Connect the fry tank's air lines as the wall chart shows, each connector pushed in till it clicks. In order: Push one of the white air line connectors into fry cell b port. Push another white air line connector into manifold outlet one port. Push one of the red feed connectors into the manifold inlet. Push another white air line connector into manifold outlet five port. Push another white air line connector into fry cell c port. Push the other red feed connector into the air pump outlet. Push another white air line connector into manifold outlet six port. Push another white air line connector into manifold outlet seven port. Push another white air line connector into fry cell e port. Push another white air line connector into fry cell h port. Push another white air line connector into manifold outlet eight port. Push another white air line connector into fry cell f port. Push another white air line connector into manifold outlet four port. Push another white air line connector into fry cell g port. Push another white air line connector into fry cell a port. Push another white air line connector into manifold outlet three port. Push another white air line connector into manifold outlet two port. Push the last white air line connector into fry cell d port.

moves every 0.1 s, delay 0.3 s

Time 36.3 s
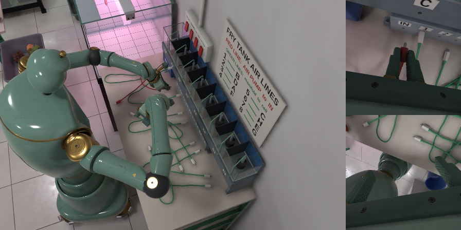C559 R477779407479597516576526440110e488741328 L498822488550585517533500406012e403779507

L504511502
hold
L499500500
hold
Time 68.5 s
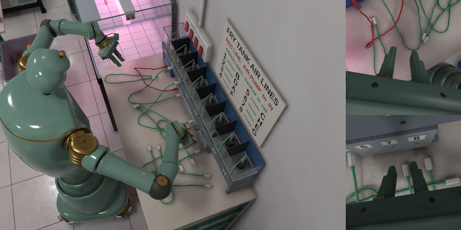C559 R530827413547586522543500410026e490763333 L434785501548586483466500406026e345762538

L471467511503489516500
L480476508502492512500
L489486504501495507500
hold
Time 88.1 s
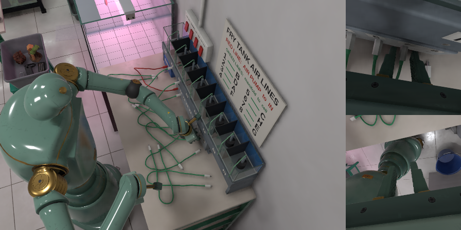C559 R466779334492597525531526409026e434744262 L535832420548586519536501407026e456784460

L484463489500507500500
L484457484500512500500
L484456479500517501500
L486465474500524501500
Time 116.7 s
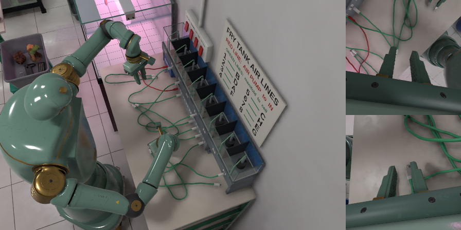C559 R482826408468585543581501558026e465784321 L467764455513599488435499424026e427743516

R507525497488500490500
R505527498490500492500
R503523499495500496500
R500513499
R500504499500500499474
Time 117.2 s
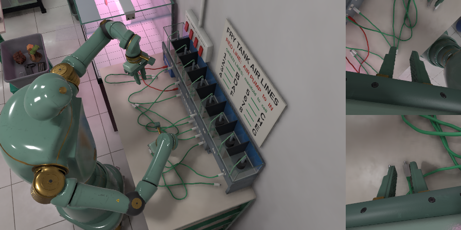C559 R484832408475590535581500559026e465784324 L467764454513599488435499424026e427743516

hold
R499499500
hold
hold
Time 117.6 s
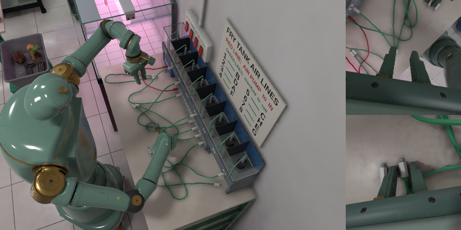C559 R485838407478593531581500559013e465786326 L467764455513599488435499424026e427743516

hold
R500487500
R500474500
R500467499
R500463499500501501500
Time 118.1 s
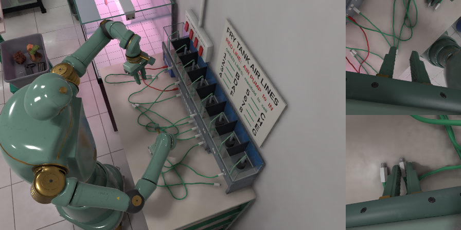C559 R484838407478593531581499559012e465786326 L467764455513599488435499424026e427743516

R504461501500506501500
R509462501500513501500
R515471501501521502500
R520481501502528502500
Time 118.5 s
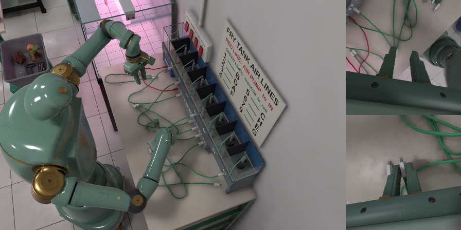C559 R485825407479593531582499558012e468778324 L467764455513599488435499424026e427743516

R522489502503531501500
R523493501503531500500
R523494501502531500500
R522494501502531500500
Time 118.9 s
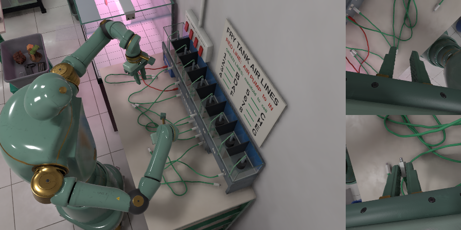C559 R491812408488592538595500530012e470771321 L467764455513598488435499424026e427743516

R522494500503531499500
R522494500503531499500
R522494500502531499500
R522494500502532499500
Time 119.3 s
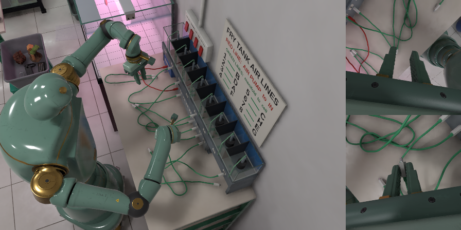C559 R501809408508590543598500482012e470768318 L467764455513599488435499424026e427743516

R521495500502532499500
R522495500501531498500
R525497501501531498500
R527500503501528498500
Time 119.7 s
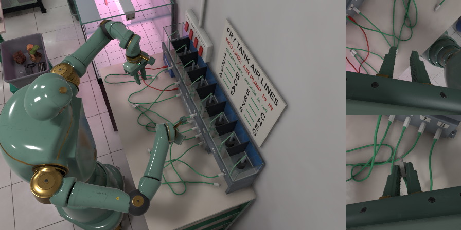C559 R512807408530588538579500438012e471765320 L467764455513599488435499424026e427743516

R526507505500519499500
R524511507500510499500
R521512507501504499500
R516511506
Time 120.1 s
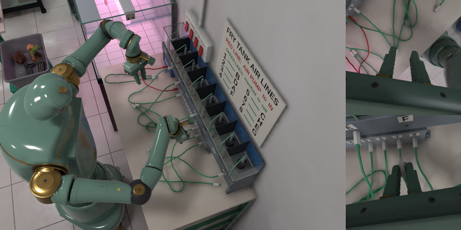C559 R523806408547586522543500410012e472762329 L467764455513599488435499424026e427743516

R508507504500500500500
R502502502
hold
hold
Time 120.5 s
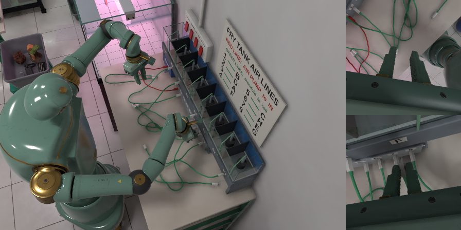C559 R533811411549585518534500406012e471764338 L467764455513599488435499424026e427743516

hold
R503499499
R507499498
R508499499
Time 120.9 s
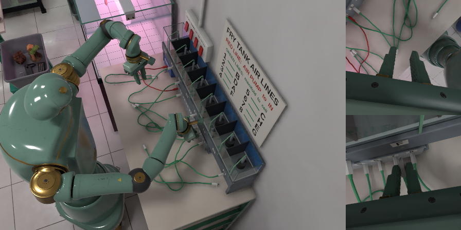C559 R533811411549585517534500406012e471764339 L467764455513599488435499424026e427743516

R507500500
R506500501
R506500502
R506499503
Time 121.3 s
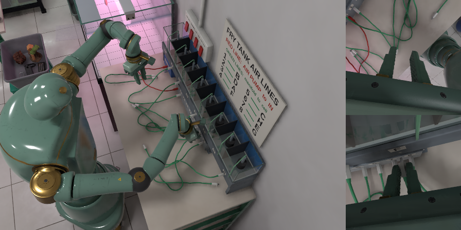C559 R536811411549586517534500406012e471764340 L467764455513599488435499424026e427743516

R507499503
R510501503
R510502503
R509501503
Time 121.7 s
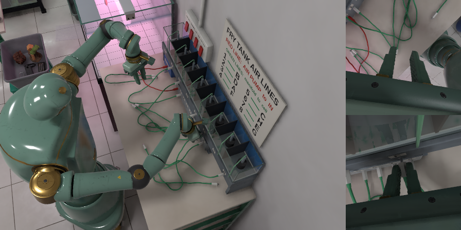C559 R538811412549586517534500406012e470764343 L467763454513598488435499424026e427743516

hold
R504501501
R501501499
R500501499
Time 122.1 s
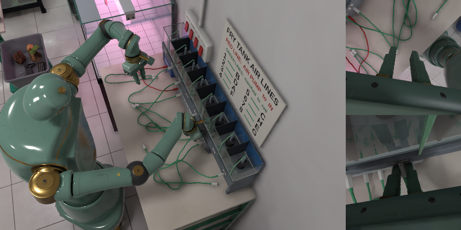C559 R540811412548586517534500406012e470764346 L467763454513598488435500424026e427743516

hold
hold
hold
R499501499
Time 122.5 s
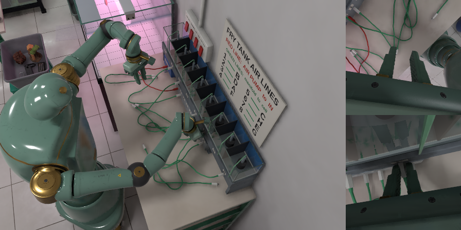C559 R540811412549585518534500406012e470764345 L467764455513598488435499424026e427743516

R498501499
hold
hold
hold
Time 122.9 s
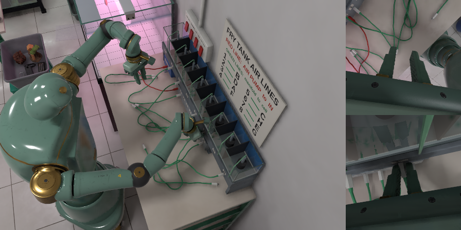C559 R540811412549585518534500406012e470764344 L467764455513599488435499424026e427743516

R499499500500500500500
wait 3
R499499499500500500514
hold
hold
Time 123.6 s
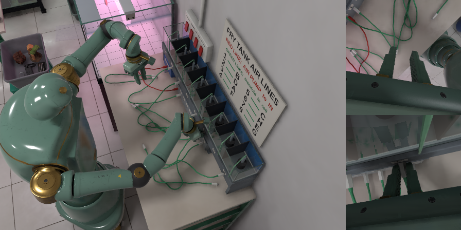C559 R540811412550585518534500406012e470764344 L467764455513599488435499424026e427743516

hold
R497496499
R491486496500500501500
R483479492500497501500
R472478486500490500500
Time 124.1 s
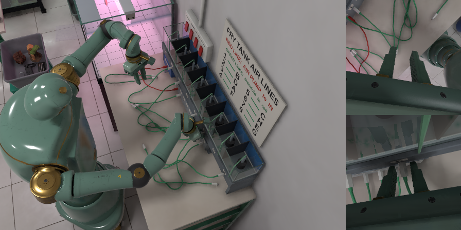C559 R540811412550585518534500406026e470764344 L467764455513599488435499424026e427743516

R462482480500482500500
R455487476500475500500
R451491473500471500500
R449492472500469501500
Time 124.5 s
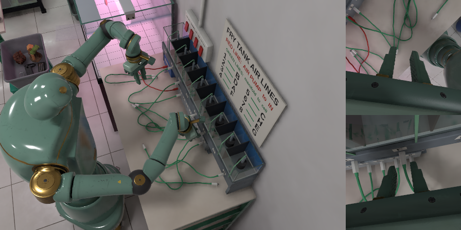C559 R532803409548585521541500409026e472762334 L467764455513598488435499424026e427743516

R448492472500468501500
R447493472500468501500
R447493472500468500500
R447492472500468500500
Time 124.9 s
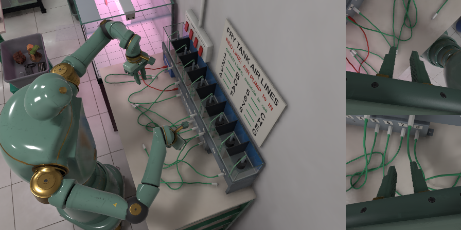C559 R511799398536585539574499433026e469763309 L467764455513598488435499424026e426743516

R448493472500469501500
R452493474500471501500
R460494478500476501500
R473496485500483501500
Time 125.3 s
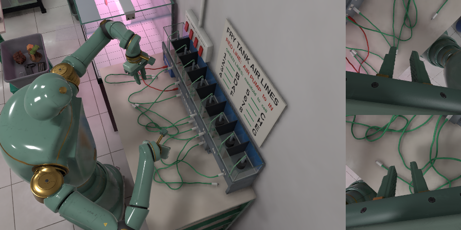C559 R488796386514585551597499475026e461765291 L467764455513598488435499424026e426743516

R485498492499490501500
R493500497
hold
hold
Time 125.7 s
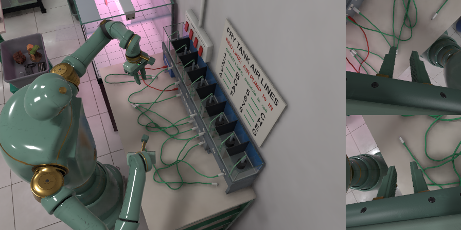C559 R471793377495585552600499510026e455764281 L467764454513598488435499424026e426743516

R499499500
hold
B500500503
B500502514
B499504531
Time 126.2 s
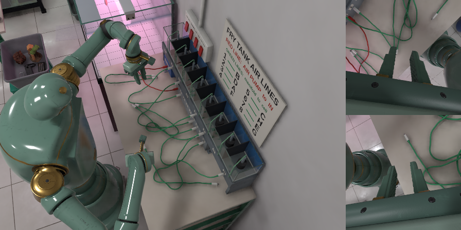C559 R469793376493586551599500513026e455764281 L467764455513599488435499424026e427743516

B499505547
B498506557
B498506560
B498506558
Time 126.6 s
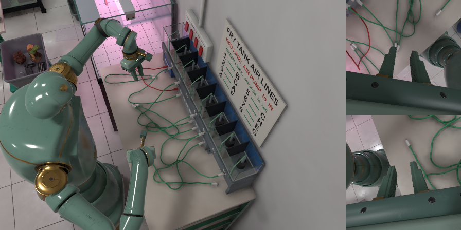C559 R469793384489585551598500520026e460764285 L462764462513599489440499420026e420743519

B499505549
B499504535
B499502517
hold
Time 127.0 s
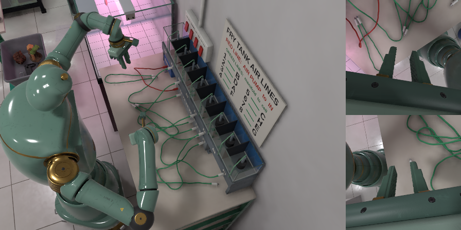C559 R467793404481586548593500537026e475764305 L447764479515598492455499411026e395743528

hold
hold
hold
hold
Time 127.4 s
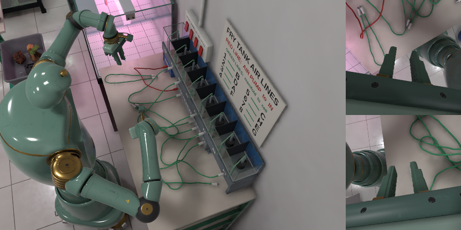C559 R466793408478586547591500541026e480764313 L442763483516598492459499409026e385743530

hold
R500511500
R500525500
R500538500
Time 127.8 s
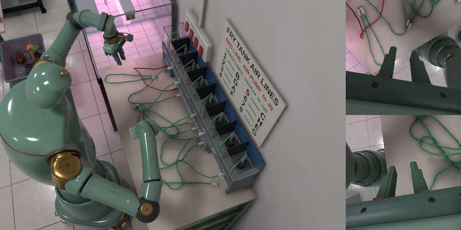C559 R466793409478586547591500541026e480764313 L442764483515598492459499409026e386743530

R500546500
R500549500
R500547500
R500536500501500499500
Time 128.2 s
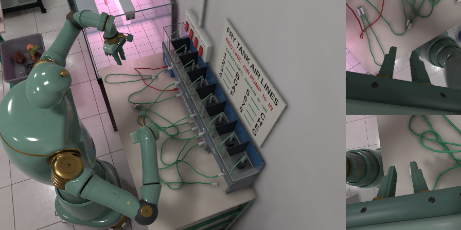C559 R466806409478586547591501541026e478770312 L442764483515599492459499409026e386743530

R500524500
R499512500
hold
hold
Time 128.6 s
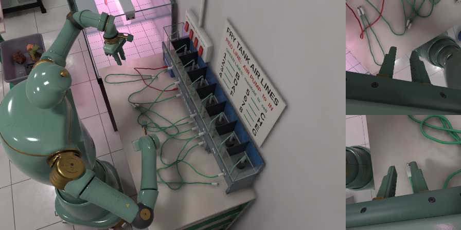C559 R467825409478585547591500542026e474781311 L442764483515599492459499409026e386743530

hold
R504512499495500497500
R507525498490499495500
R505527499492499497500
R502522500496500498500
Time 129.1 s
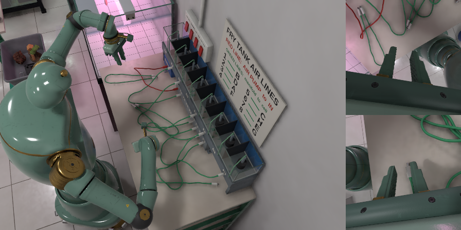C559 R466827409478585547591500542026e473782311 L442764483515599492459499409026e386743530

R500513499
hold
hold
R500499500500500500474
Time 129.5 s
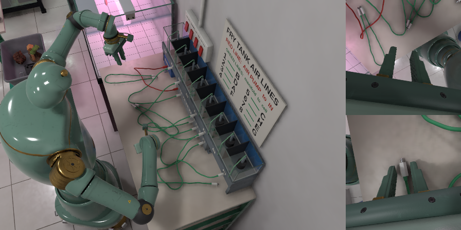C559 R469836408482591538590500543026e474785316 L442764483515599492459499409026e386743530

hold
hold
hold
hold
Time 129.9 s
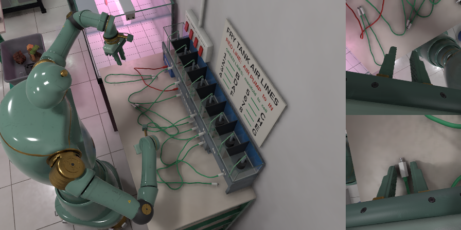C559 R469838408483591537591500542017e474786316 L442764483515599492459499409026e386743530

hold
R499486500
R499472500
R500464499
R501460501500501500500
R507460508501509500500
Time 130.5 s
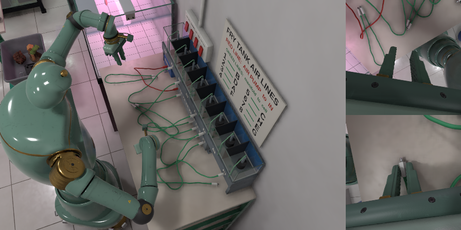C559 R469836408483591538591500542012e474785316 L442764483515599492459499409026e386743530

R515465515502518499500
R521477522503525497500
R525489527503531496500
R528496528503534495500
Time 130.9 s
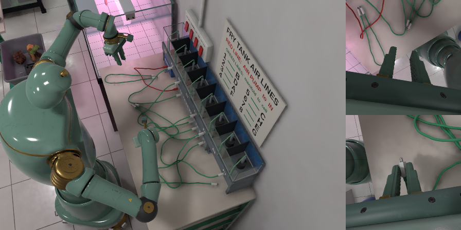C559 R470819409486591539593499536012e478776316 L442764483515599492459499409026e386743530

R528498528502534495500
R527498528501534495500
R527498528500534494500
R527499528500534494500e502497549
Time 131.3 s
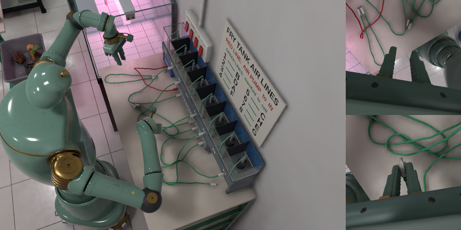C559 R481813420510589544599493492012e482772325 L442764483515599492459499409026e386743530

R527499527499534494500
R527499526498534494500
R527501527497533495500
R527508525497528496500
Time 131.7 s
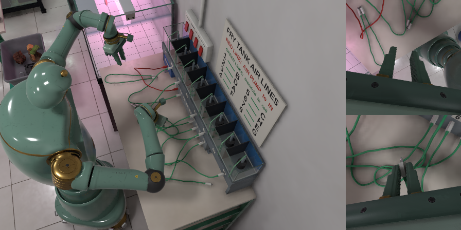C559 R492812431535587535585486450012e484770344 L442764483515599492459499409026e386743530

R525516521497522496500
R520520513499513497500
R515523507
R513524505
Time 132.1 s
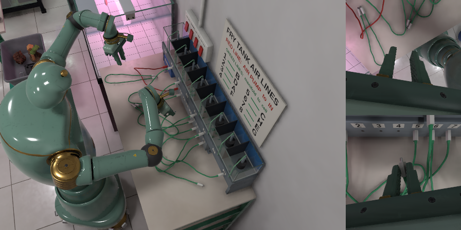C559 R507813444554584506545478413012e480767369 L442764483515599492459499409026e386743530

R512524505500500500500
R511524505
R509520504
R505512501
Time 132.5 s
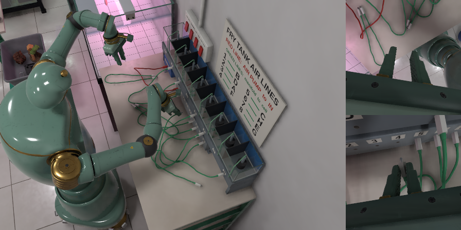C559 R515822448556583499533476409012e475771378 L442764483515599492459499409026e386743530

R502505499
hold
hold
hold
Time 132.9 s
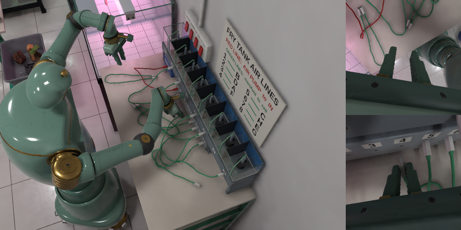C559 R519830450556583499533476409012e472774381 L442764483515599492459499409026e386743530

hold
hold
R499500500
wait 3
R503497499
R506494500
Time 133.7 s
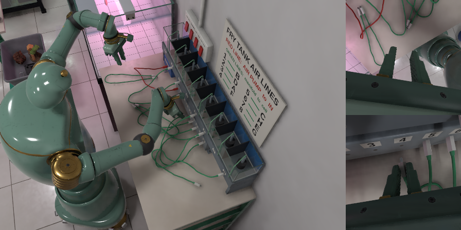C559 R519830450556583499534476409012e472774381 L442764483515599492459499409026e386743530

R508494500
R507496501
R506498502
R506499503
R507499503
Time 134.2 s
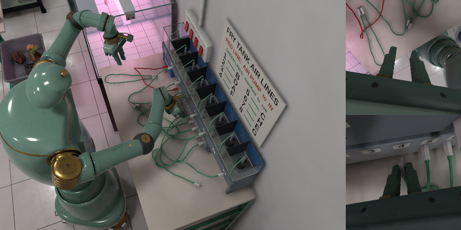C559 R521829450556583499534476409012e472773382 L442764483515599492459499409026e386743530

R507499503501500499500
R507499503
R508498503
R508498503
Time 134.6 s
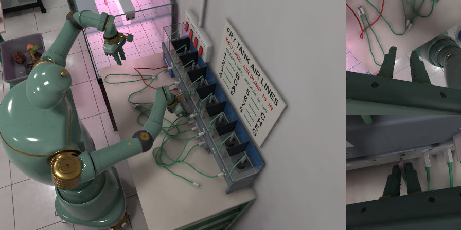C559 R524828451556583499534476409012e471773384 L442764483515599492459499409026e386743530

R507498503
R502498501
R498498499
R497498499
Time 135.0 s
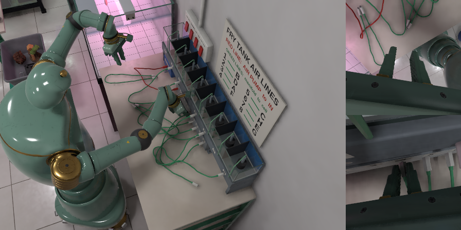C559 R526828451555583499533476409012e470772386 L442763483516598492459499409026e386743530

hold
hold
hold
R499499499
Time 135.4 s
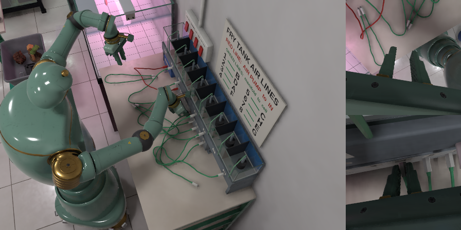C559 R526829452557582499533476409012e471773384 L443764483515599492459499409026e386743530

hold
hold
hold
R499499499
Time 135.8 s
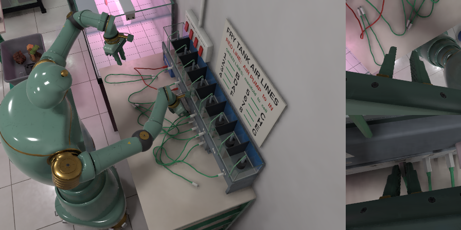C559 R526829451557582500534476409012e471773384 L443764483515599492459499409026e386743530

hold
hold
hold
R499499499500500500515
R499499499500500500514
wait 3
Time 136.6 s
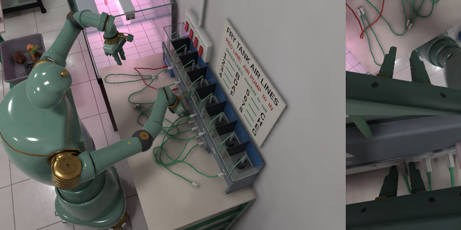C559 R526828451557582500534476409027e471773384 L442764483515599492459499409026e386743530

R495493500
R488482500
R484473495500501501500
R485467486501503501500
R488463475503505501500
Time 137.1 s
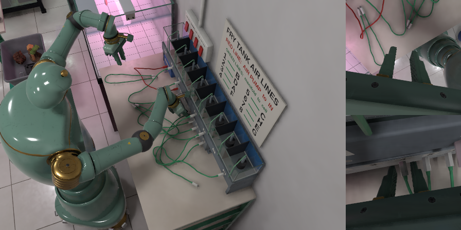C559 R525827451557582500534476409026e471772384 L442764483515599492459499409026e386743530

R492463465504506502500e521485464
R496468457504508502500e520484458
R498476449505511502500
R501486444507512502500
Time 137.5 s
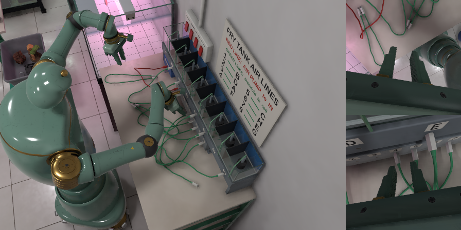C559 R518814446556583500531479407026e478769374 L442764483515598492459499409026e386743530

R503495440508513502500
R504499438508514502500
R504500438508513501500
R504500439508513501500
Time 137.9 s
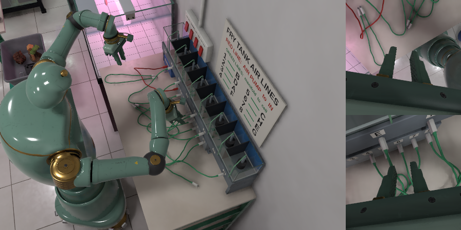C559 R517803425554584500518489402026e485764353 L442764483515598492459499409026e386743530

R504500439508514501500
R504501438508514500500
R505502438508513499500
R506510443507512499500
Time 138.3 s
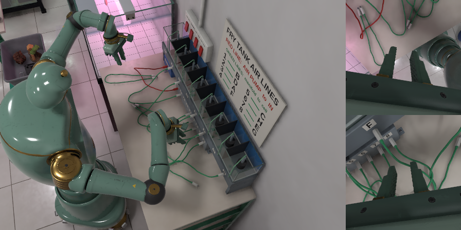C559 R518803398553584502498503400026e484764325 L442764483515598492459499409026e386743530

R508521449506511499500
R511532462505508499500
R513542477503505499500
R512542489
